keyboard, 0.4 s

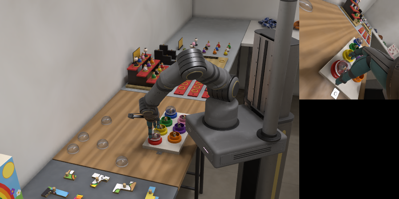R -13 861 1335, 0 100 0, 30 0 95, 77, tips 13 -6 105, 18 84 105, 4 83 105. Base. Camera 936, -2 46 89, 100 3 0

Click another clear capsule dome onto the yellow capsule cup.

> a61 r13 s57 q4
